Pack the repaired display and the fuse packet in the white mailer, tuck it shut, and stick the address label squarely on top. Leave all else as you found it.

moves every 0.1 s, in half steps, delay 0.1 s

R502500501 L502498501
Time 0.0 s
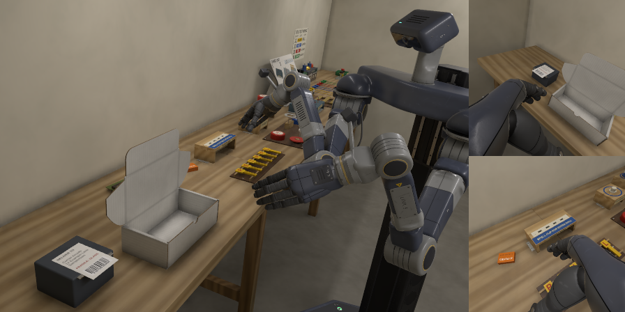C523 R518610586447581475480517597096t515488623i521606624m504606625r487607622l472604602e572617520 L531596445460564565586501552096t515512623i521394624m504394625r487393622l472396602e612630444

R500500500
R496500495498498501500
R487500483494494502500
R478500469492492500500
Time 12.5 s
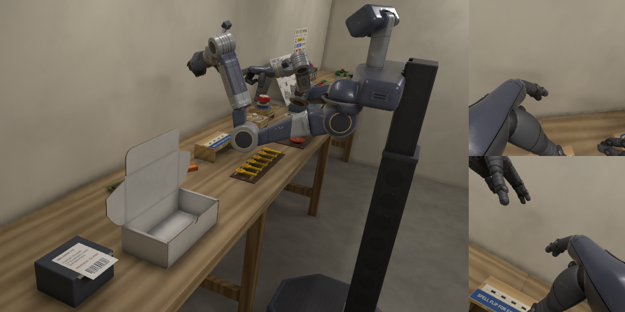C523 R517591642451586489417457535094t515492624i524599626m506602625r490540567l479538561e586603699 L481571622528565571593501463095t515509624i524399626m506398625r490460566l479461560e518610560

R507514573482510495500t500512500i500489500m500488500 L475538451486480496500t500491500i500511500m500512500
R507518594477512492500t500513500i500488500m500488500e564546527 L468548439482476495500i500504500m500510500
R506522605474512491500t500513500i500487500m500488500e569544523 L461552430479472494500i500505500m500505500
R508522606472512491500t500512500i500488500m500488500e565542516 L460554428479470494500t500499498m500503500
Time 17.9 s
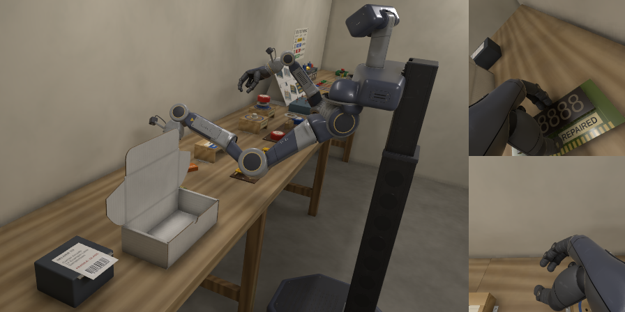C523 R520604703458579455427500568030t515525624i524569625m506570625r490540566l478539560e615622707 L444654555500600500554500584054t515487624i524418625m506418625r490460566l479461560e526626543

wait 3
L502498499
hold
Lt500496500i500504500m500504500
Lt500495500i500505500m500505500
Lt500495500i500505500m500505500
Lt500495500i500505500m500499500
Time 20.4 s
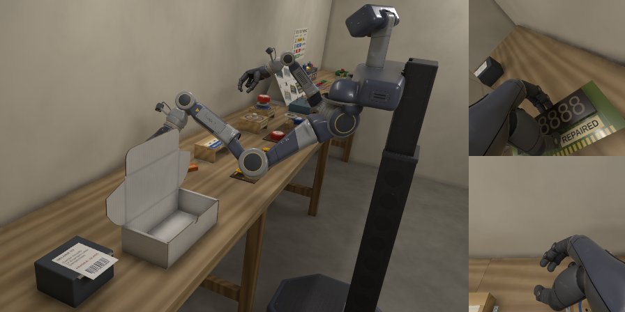C523 R520604703458579455427500568030t515525624i524569625m506570625r490540566l478539560e615622707 L443639552494600500567504574040t515480624i524426625m507425625r490459558l479459553e525625539

L495436474497536511500
L496436472497536511500
L495434470497536511500r499499499
L495430468496536509500
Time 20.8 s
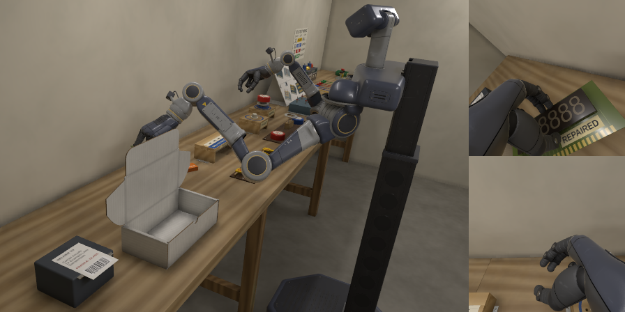C523 R520604702458579455427500568030t515525624i524569625m506570625r490540566l478539560e615622707 L441625547486599500584512552040t515480624i524426625m507425625r490458556l478458551e526624530

L496428466496536509500
L498428463496536509500
L498426459496536509500e501468460
L500422456496534509500e501462460
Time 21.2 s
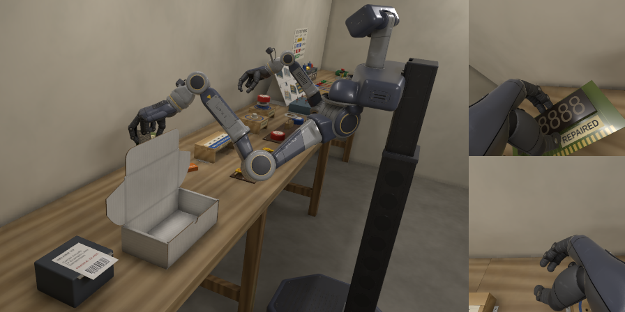C523 R520604702458579455427500568030t515525624i524569625m506570625r490540566l478539560e615622707 L440610539480598502594519527040t515480624i524426625m507425625r490458556l478458551e527619523

L501420452495534510500
L502418449495536510500
L505416444494536508500
L508412441493534506500
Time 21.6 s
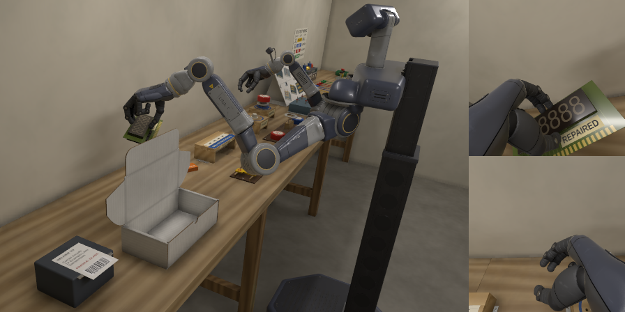C523 R520604702458579455427500568030t515525624i524569625m506570625r490540566l478539560e615622707 L439593529474596504597526500040t515480624i524426625m507425625r490458556l478458551e527610514

L513412436493532506500
L517416430493530506500
L522422427491528505500
L530430425491526505500
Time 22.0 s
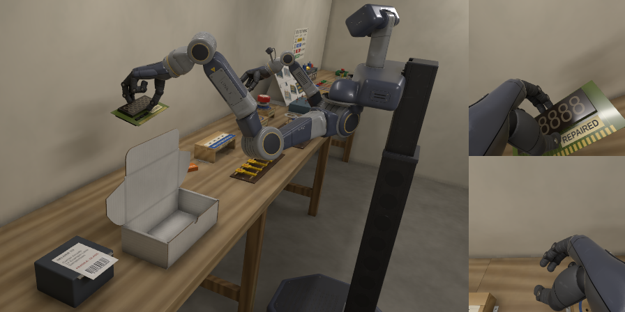C523 R520604702458579455427500568030t515525624i524569625m506570625r490540566l478539560e615622707 L441574514471596506593529476040t515480624i524426625m507425625r490458556l478458551e526595508

L537442420492522502500
L547466418494520500500
L556490419494518500500
L558522429493514498500
